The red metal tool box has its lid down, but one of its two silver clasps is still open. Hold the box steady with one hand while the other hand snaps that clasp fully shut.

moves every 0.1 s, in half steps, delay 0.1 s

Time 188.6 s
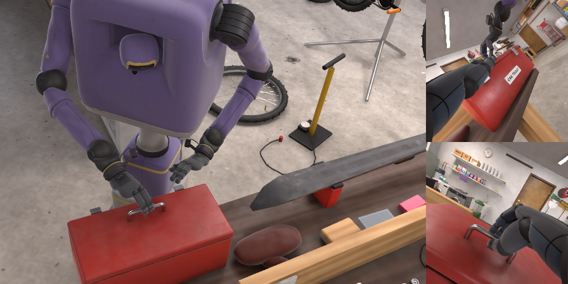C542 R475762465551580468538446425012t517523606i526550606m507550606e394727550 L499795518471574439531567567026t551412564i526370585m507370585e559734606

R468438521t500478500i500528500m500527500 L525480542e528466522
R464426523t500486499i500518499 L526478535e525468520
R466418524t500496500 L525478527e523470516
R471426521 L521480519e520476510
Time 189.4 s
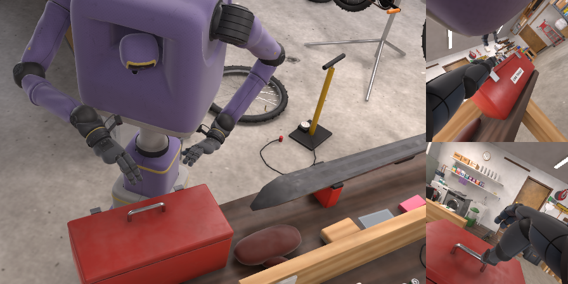C542 R463739472551580468538446425066t517499606i526581606m507581606e377724553 L508788530471574439531567567026t551412564i526370585m507370585e568723612

hold
hold
hold
hold
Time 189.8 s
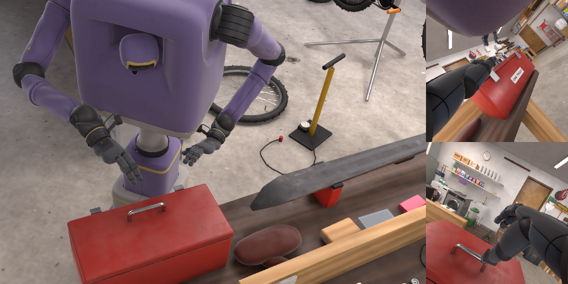C542 R464738472551580468538446425066t517499606i526581606m507581606e377724553 L508788530471574439531567567026t551412564i526370585m507370585e568723612

hold
hold
hold
hold
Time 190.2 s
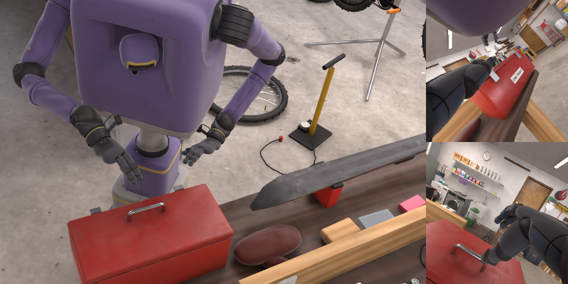C542 R464738472551580468538446425066t517499606i526581606m507581606e377724553 L508788530471574439531567567026t551412564i526370585m507370585e568723612

done
